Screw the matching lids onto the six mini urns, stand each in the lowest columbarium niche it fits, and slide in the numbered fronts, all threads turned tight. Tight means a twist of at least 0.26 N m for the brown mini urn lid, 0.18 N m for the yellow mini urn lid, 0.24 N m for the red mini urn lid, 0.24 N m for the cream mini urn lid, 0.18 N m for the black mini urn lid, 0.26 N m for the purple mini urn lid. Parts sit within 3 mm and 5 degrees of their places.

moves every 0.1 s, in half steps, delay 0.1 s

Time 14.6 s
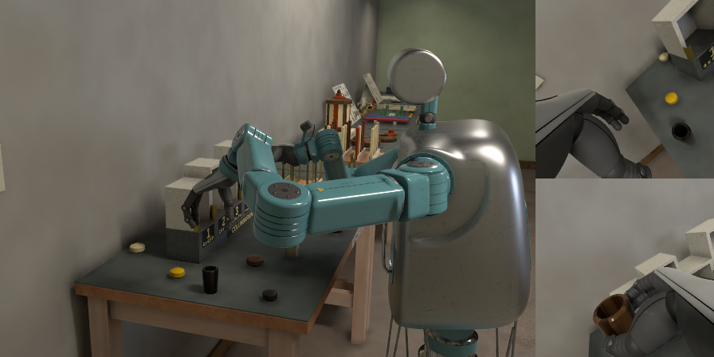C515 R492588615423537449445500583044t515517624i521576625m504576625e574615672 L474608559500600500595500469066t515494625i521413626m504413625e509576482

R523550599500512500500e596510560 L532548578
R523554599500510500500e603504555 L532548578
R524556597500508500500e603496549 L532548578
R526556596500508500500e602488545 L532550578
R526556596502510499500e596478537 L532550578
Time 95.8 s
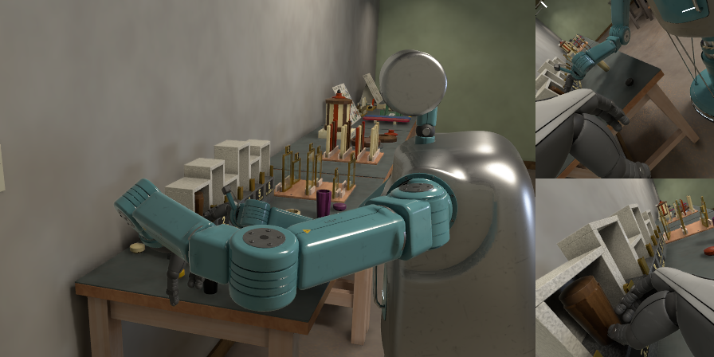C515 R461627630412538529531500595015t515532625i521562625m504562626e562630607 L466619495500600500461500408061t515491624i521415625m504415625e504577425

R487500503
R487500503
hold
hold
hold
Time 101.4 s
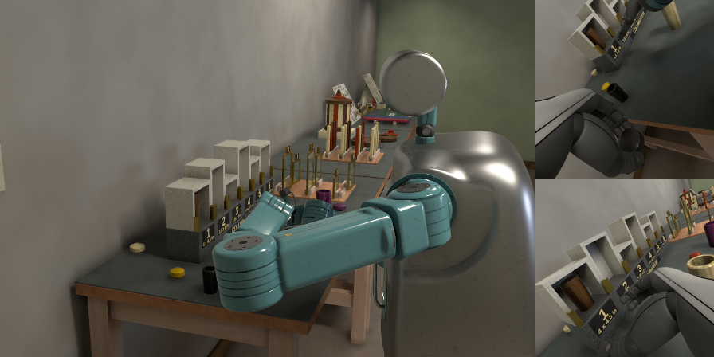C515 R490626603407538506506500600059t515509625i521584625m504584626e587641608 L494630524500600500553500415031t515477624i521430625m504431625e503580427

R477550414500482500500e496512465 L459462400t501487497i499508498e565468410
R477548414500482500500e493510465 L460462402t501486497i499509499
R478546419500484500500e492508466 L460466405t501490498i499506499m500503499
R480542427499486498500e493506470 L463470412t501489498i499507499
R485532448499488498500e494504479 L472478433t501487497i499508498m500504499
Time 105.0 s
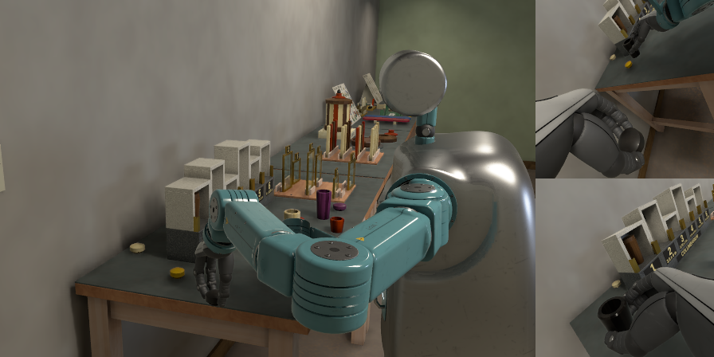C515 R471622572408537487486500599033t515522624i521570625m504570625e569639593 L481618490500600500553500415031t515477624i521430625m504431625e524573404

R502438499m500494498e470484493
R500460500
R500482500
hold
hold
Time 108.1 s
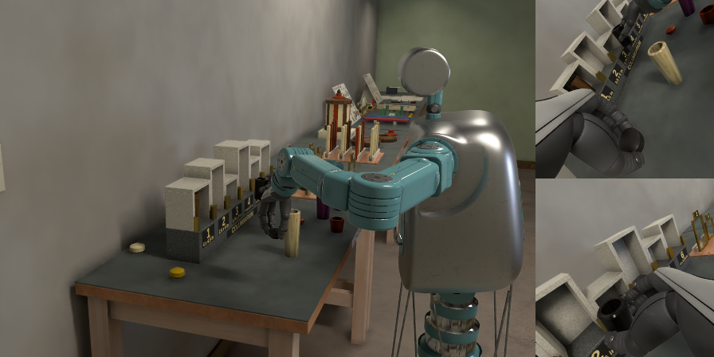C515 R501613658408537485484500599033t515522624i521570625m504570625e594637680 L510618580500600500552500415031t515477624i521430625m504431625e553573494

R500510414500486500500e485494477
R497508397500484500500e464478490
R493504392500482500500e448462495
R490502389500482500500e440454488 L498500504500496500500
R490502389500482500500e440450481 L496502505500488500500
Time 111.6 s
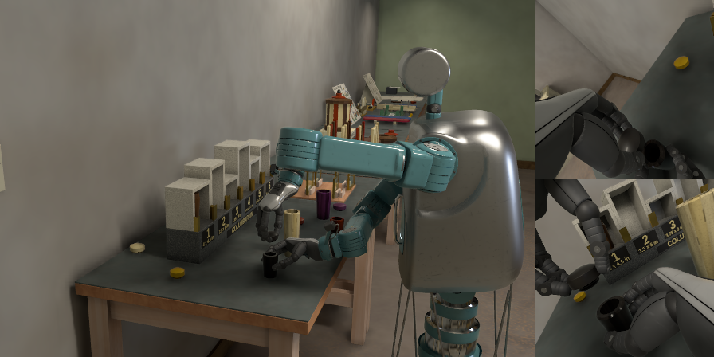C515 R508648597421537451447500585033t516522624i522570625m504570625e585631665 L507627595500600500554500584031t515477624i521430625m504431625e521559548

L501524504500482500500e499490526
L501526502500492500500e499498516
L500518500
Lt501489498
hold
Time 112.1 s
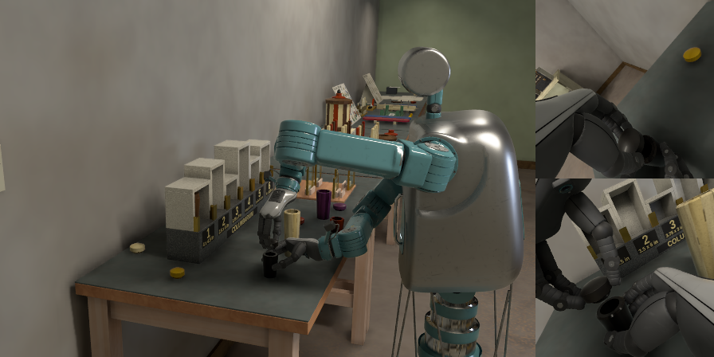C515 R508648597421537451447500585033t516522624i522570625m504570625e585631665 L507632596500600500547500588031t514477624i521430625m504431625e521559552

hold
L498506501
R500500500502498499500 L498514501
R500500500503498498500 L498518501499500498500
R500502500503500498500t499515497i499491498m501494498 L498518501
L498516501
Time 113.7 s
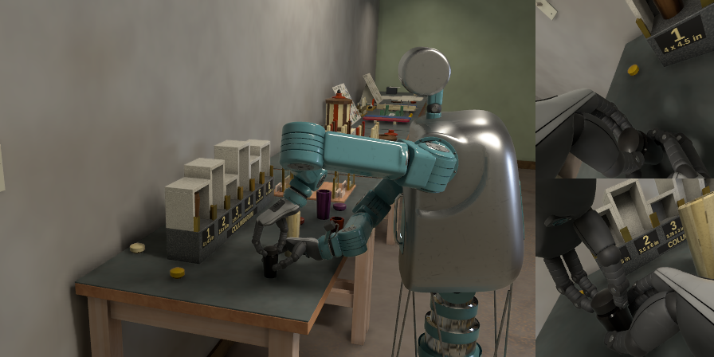C515 R508648597422539452447499585033t516522624i521570625m505570625e585630665 L507637597500600500597500523031t515476624i521430625m504431625e524557537

L504504502500602500500e534534390
L504504499500602500500
L503504498502602499500e549530402
L504504499502598499500
L505504496502594499500
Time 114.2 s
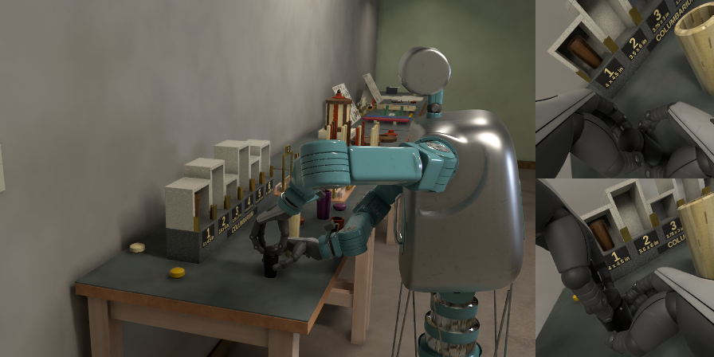C515 R508648597422539451447499585033t515522624i521570625m505570625e585630665 L507637596500600499578500438031t515476624i521430625m504431625e535563513

L503504498502582499500
L502504499502568499500
L502504499500560500500
L500504497500558500500e497512502
L499504498500562500500
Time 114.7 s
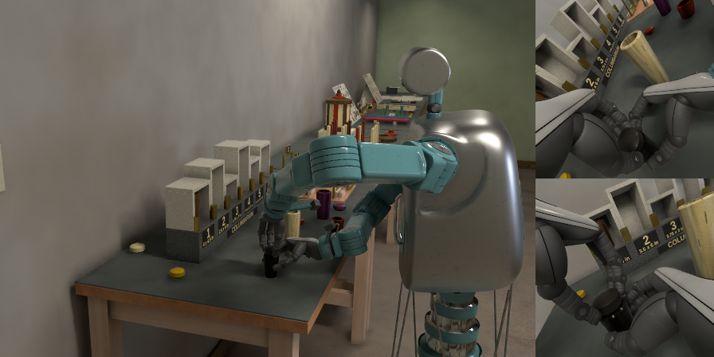C515 R508648597422539451447499585033t515522624i521569625m505569624e585630665 L508637596499600499527500404031t515476624i521430625m504431625e537561511

L500504497500564500500
L500504497500570500500
L500504497499584498500
L500504497499596498500
L499504498499602498500
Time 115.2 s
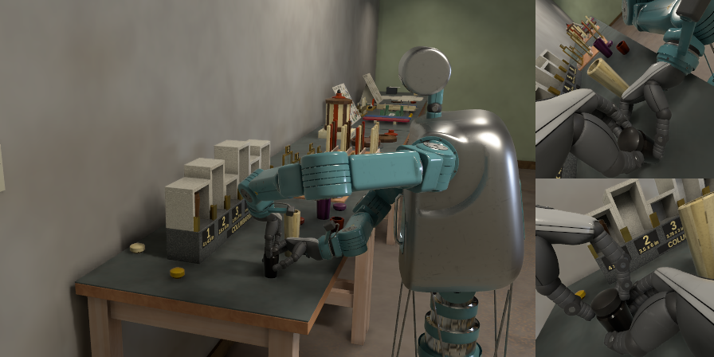C515 R508648597422539452447499585033t515521624i521569625m505569624e585630665 L507637596499600500459499409031t515476624i521429625m504431625e531569517

L499504498500602500500e460514579
L499504498500602500500
L498504497499602498500e467504591
Rt501516496m500495499 L498504497499602498500
L499504498498602501500
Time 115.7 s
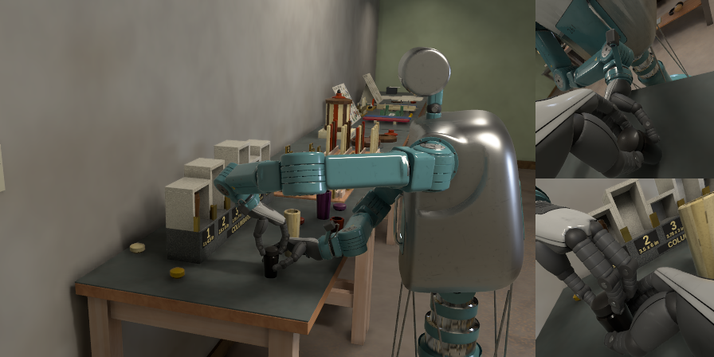C515 R508648597422539452447499585033t515521624i521569625m505569624e585631665 L507637596500600501403500477031t515476624i521430625m504431625e522571539

L499504498498602501500e487498578
L497504500498596501500
L497504500497582500500t503486497i499511497
L499504498497560500500e498494534
L499504498500532500500
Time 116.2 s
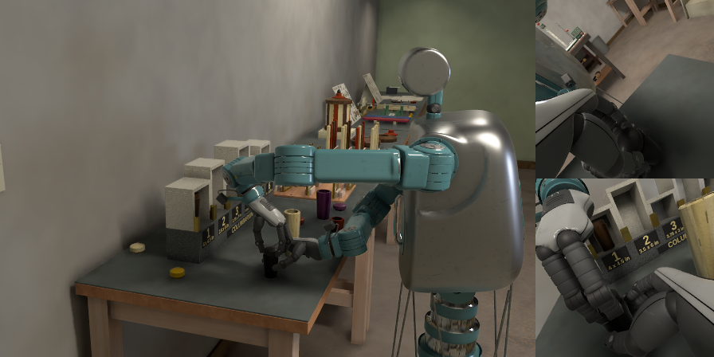C515 R508648597422539452447499585033t516521624i521569625m505569625e585631665 L507638596500600501413500550031t516476624i521430625m504431625e520571553

L498502497500512500500
hold
L499504498
Lt501487497i499509498m501505499
Lt500494499i500504499m501502500
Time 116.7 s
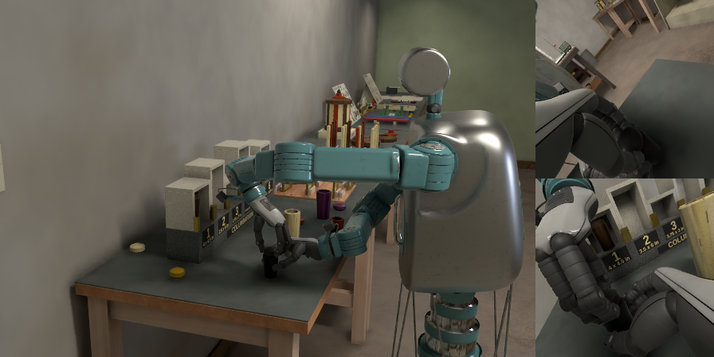C515 R508648597422539452447499585033t516521624i521569625m505569625e585631665 L507638596500600501416500555031t516476624i521430625m504431625e520570554

L499504496498498501500t500501500i501500500m500499500
L498504494498494501500i500499500
L500504493500492500500t500501500i500498500m500498500
L501502494500480500500t500502500i500497500m500498500
R500500500 L500500497500466500500t500504500i500496500m500496500
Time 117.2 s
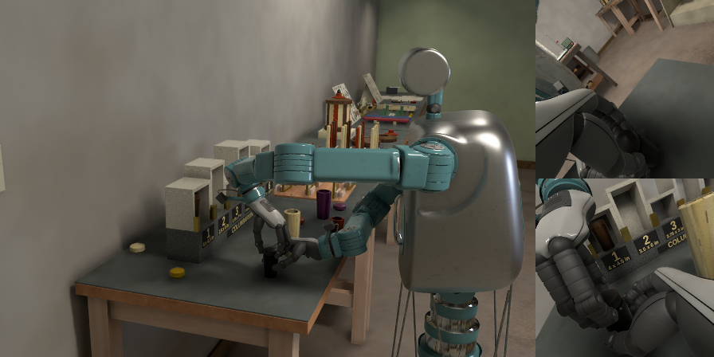C515 R508648597422539452447499585033t516521624i521569625m505569625e585631665 L507638595500600500412500548036t515479624i521427625m504428625e520571552

L500500500500454500500t500506500i500495500m500493500
L500500500500444500500e503500470
L503500500500428500500t500503500
L503498500500410500500i500499500
L503500500502400499500e516500422
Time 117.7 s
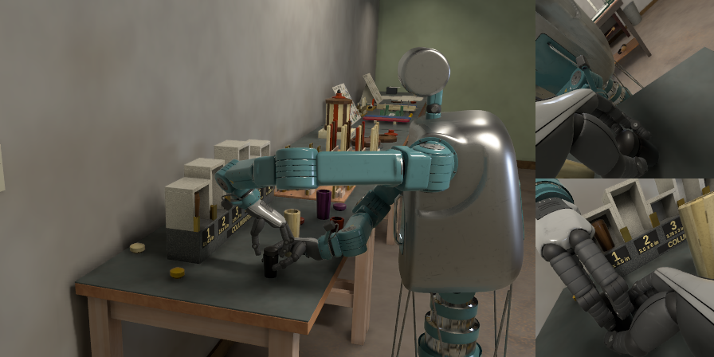C515 R508648597422539451447499585033t516521624i521569625m505569625e585631665 L507638595499600500400499491047t515485624i521423625m504422625e521572541

L502500499502398499500
L503500500500398500500
L503500500500396500500e538488411
L501498502500396500500
L501498502501398502500
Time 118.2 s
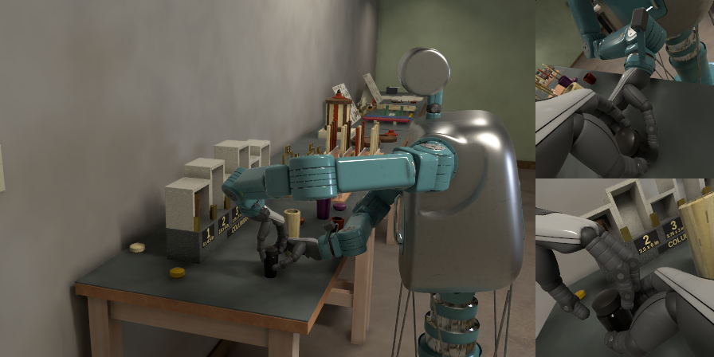C515 R508648597422539451447499585033t516522624i521569625m505569625e585631665 L507638595499600499449499414048t515485624i521422625m504422625e530570520

L501500502503406500500e537476444
Rt499516497 L501500502502418499500
L500500503500426500500
L501500504500432500500e513484485
L502500503502436499500e512508483
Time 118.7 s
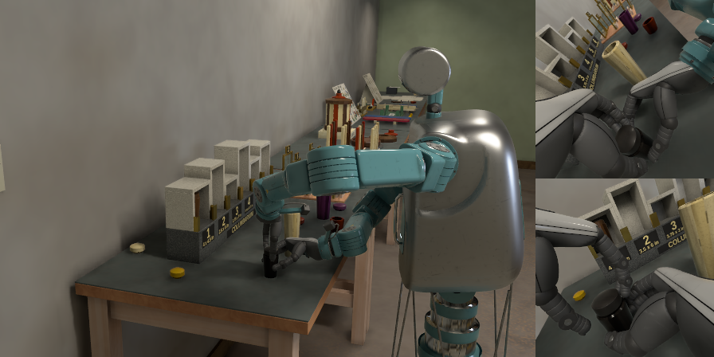C515 R508648597422539451447499585033t515522624i521569625m505569625e585630665 L508638595499600499521499402048t515485624i521422625m504422625e537563510

L501500502502436499500e509528486
R500500500501500502500 L498500501500432500500
L496500501500424500500
L494498502501416502500
L496498501501406502500
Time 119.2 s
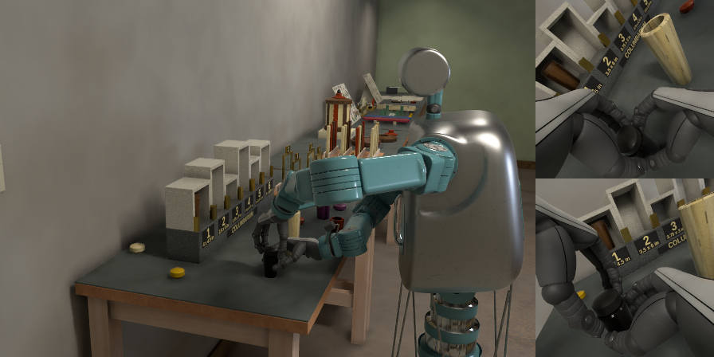C515 R508648597422539452447498585033t515522624i521569625m505569625e585631665 L508638596500600499576499435048t515485624i521422625m504422625e536569510

L497500502500400500500
L497500502500396500500e450508586
L496500501498398501500
L497500500498412501500
L500502500498432501500e474506565
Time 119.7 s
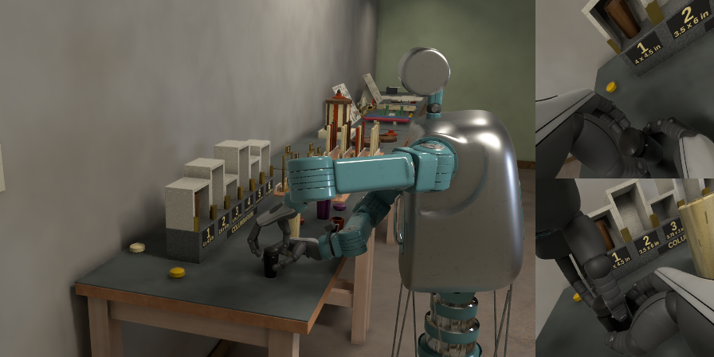C515 R508648597422539452447498585033t515522624i521569625m505569625e585630665 L507638596500600500599500510048t515485624i521422625m504422625e527572525

L500502500499462498500
hold
hold
L500500500498500501500
hold
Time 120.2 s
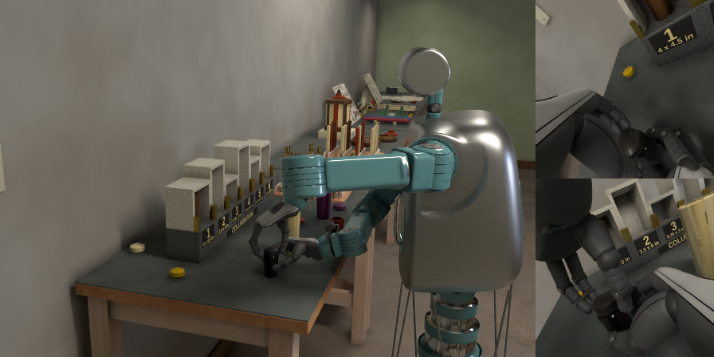C515 R508648597422539452447498585033t515522624i521569625m505569625e585630665 L507638596501600500594499533048t515485624i521422625m504422625e523573534

Rt501520495i500490498m500494498 Lt500495500i500504500m500505500
Rt501521495i500489498m500493498 L502498503500502500500
Rt501522494i500488497m500492498 L502496503t500495500i500504500m500505500
L502498503500502500500t500496500i500504500m500505500
L500500500500504500500t500496500i500504500m500505500
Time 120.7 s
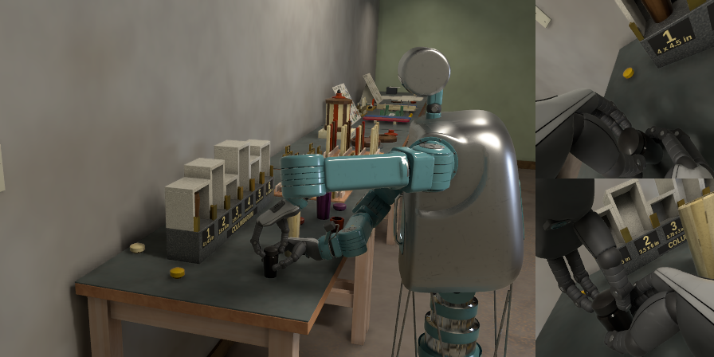C515 R508648597422539452447498585032t515522624i521569625m505569625e585630665 L507637597500600499595500532037t515479624i521427625m504428625e523572534

Lt500496500i500504500m500505500
L500500500500510500500t500501500i500499500m500505500
L501500502500522500500t500497499i500502499m500501499
L503500500502536499500t500488498i500507499m501503499
L502500499502548499500t501484496i500509498m501504498
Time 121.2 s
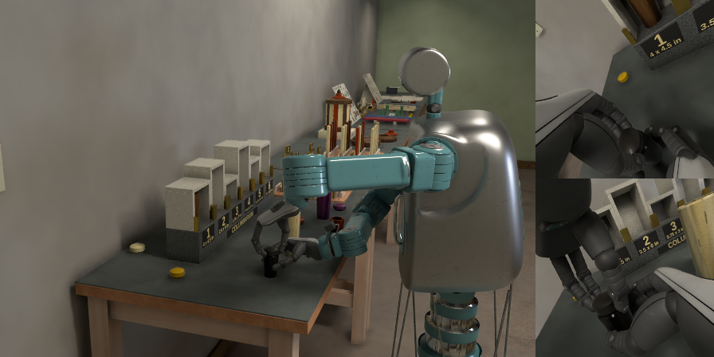C515 R508648597422539452447498585032t516522624i521570625m505569625e585631665 L507637597500600500599500517032t516477624i521429625m504431625e525572530

L502500499500564500500t501486497
L503500500500582500500i500510498m500506498e535486428
L503500500502594499500t500487497
L503502500502598499500
L504502499502594499500t500486497i499511498
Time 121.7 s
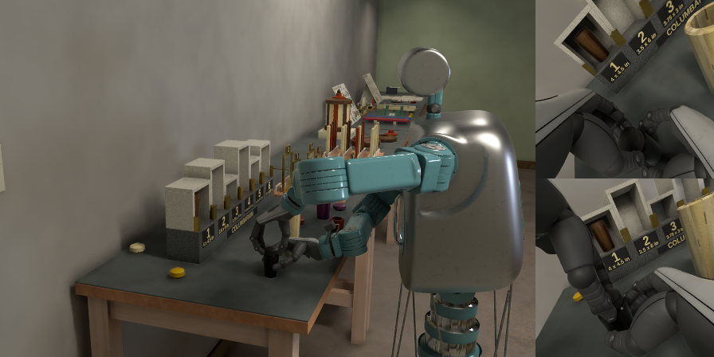C515 R508648597422539452447498585032t516522624i521569625m504569625e585631665 L508638596500600499584500446031t516476624i522429625m503431625e534570512

L504502499502586499500t500484496i499512497m501507498e524478472
L504502499500578497500t501481495i499515496m501508498
L502502499499572498500
L502502499500568500500e494482509
L502502499500566500500
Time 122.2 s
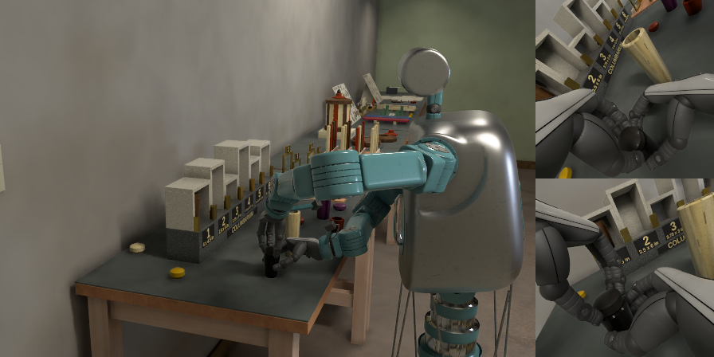C515 R508648597422539452447498585031t516522624i521568625m504569625e585631665 L508638596499600500530500405030t516475624i521429625m503431625e537565509

L500502497499568498500
L500502497499574498500
L500502497499580498500
Ri500493499 L499502496499590498500e466520551
L498504494498596501500t499482495
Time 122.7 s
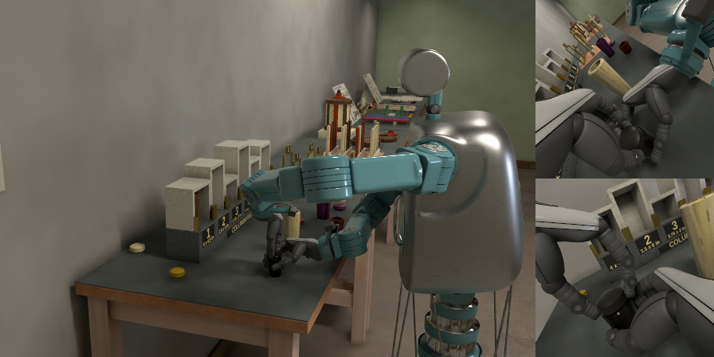C515 R508648596422539451447498585024t516526623i521564624m505565624e585631664 L508637596500600501463501407030t517474624i522427625m503431626e532569516

L498506494498600501500
L497508492496600501500t498484495e464510581
L496508491494600502500e465500590
L494508489495600504500t498486496m502510496e471502587
Ri499498499 L493508488495602504500e479504584
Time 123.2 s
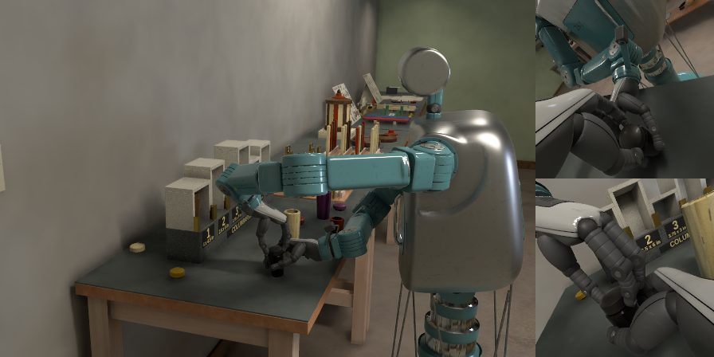C515 R508648595422539451447498585019t516528623i521561624m505563624e585630664 L508637597500600503408502462029t516472624i522426625m502430626e524571532

L491508489494602505500i498520495m503510497e485500579
L491510489494600505500e489498571
L491510489494594505500e492496562
L491510489494580505500e495494546
Rt499516495 L491510489494558505500t503482495i500515497m502508499
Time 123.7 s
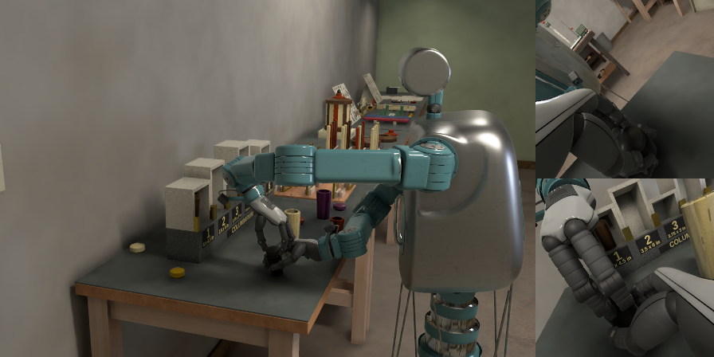C515 R508648596422539452447498585021t516528623i521563624m505564624e585630664 L508637596502600503414500551030t513476624i521430625m503430624e520570552

L494510495494530505500
Rt503512497i500489497m500496499 Lt505479494i500511497
Rt504510498m500496500
Ri500488497
Rm500498500 Lt503482495i499510497m501507498
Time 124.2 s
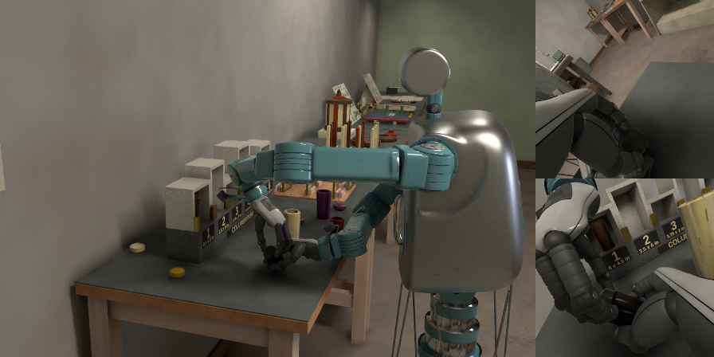C515 R508648597422539452447498585010t513535622i521562624m505558623e585631665 L507638596501600501421500561031t514476624i521430625m503430625e520570554

Rm500498500 L498506497t501493499i500504499m500503499
Ri499490497 L498506494498498501500t500501500i501500500m500501500
Rt505510498 L497508492498494501500t500502500i500499500m500499500
L497510492498490501500t500501500i500498500m500499500
R500498500i500492498 L496508495497478502500t500501500i500497500m500498500
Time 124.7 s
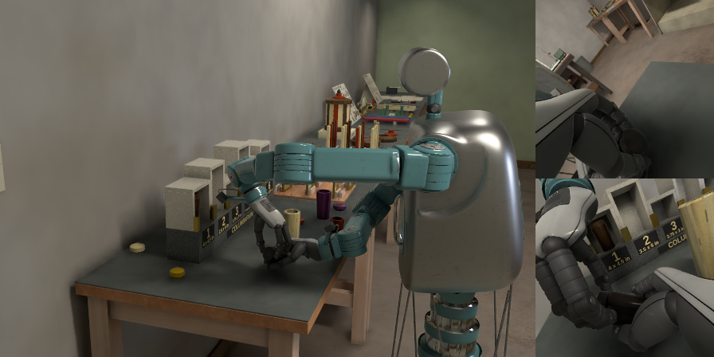C515 R508648597422539452447498585007t514537622i521560624m505556623e585631665 L507639595501600501419500559037t514480624i522428625m503427625e520571553

L498504497498466501500t500503500i500496500m500496500
L499500498500454503500t501505500i500495500m501494500
L502500499498446501500t502505500m501494499e503502470
L502500499500430500500t501503500m501497499
L502500499500412500500m501500500e509502440
